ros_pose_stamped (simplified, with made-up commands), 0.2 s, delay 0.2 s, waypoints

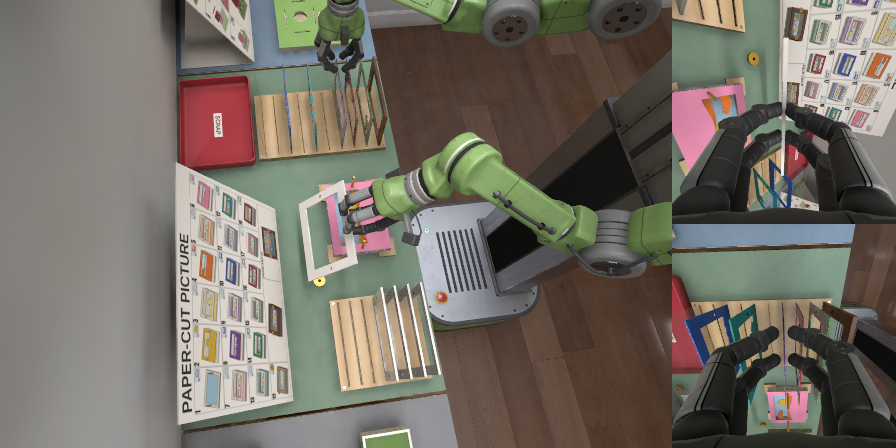R 489 -324 162, 0 0 -100, -100 0 0, 9, tips 18 -13 147, 18 12 147, -18 12 147, -18 -12 146. L 522 68 185, 68 1 -74, 74 1 68, 0, tips 18 6 145, 18 -7 146, -18 -7 146, -18 6 146. Base. Camera 621 342 941, -9 -34 -94, -99 13 5
right_pose: {position: {x: 0.4892, y: -0.3243, z: 0.1618}, orientation: {x: -0.709, y: 0.706, z: 0.000, w: 0.001}}
right_gripper: {position: 0.0087}
right_thumb: {thumb_x: 0.0183, thumb_y: -0.0125, thumb_z: 0.1466}
right_index: {index_x: 0.0184, index_y: 0.0121, index_z: 0.1470}
right_middle: {middle_x: -0.0184, middle_y: 0.0121, middle_z: 0.1467}
right_ring: {ring_x: -0.0184, ring_y: -0.0122, ring_z: 0.1464}
left_pose: {position: {x: 0.5220, y: 0.0682, z: 0.1848}, orientation: {x: 0.655, y: 0.662, z: 0.261, w: 0.254}}
left_gripper: {position: 0.0000}
left_thumb: {thumb_x: 0.0184, thumb_y: 0.0062, thumb_z: 0.1452}
left_index: {index_x: 0.0184, index_y: -0.0068, index_z: 0.1459}
left_middle: {middle_x: -0.0184, middle_y: -0.0068, middle_z: 0.1457}
left_ring: {ring_x: -0.0184, ring_y: 0.0062, ring_z: 0.1456}
base: {forward: 0.0000, left: 0.0000, turn_left: 0.000}

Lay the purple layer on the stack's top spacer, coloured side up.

right_pose: {position: {x: 0.4890, y: -0.3236, z: 0.1619}, orientation: {x: -0.710, y: 0.704, z: 0.001, w: 0.002}}
right_gripper: {position: 0.0089}
right_index: {index_x: 0.0184, index_y: 0.0125, index_z: 0.1471}
right_middle: {middle_x: -0.0184, middle_y: 0.0124, middle_z: 0.1468}
right_ring: {ring_x: -0.0184, ring_y: -0.0125, ring_z: 0.1465}
left_pose: {position: {x: 0.4783, y: 0.0354, z: 0.1500}, orientation: {x: 0.608, y: 0.614, z: 0.358, w: 0.352}}
left_thumb: {thumb_x: 0.0184, thumb_y: -0.0229, thumb_z: 0.1256}
left_index: {index_x: 0.0184, index_y: 0.0352, index_z: 0.1129}
left_middle: {middle_x: -0.0184, middle_y: 0.0342, middle_z: 0.1137}
left_ring: {ring_x: -0.0184, ring_y: -0.0350, ring_z: 0.1136}
base: {forward: 0.0001, left: 0.0002, turn_left: 0.001}
